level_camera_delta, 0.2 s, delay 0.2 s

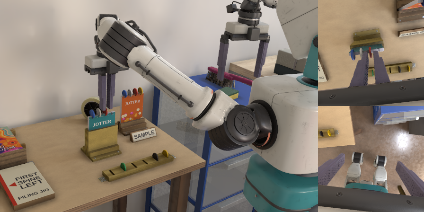R 286 376 1148, 0 100 0, 93 0 38, 128. L -132 499 1113, 0 100 0, 81 0 58, 13. Base. Camera 671, 3 40 92, 100 -8 0

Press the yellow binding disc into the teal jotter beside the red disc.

R500500500 L563480490499500499513 B500500500
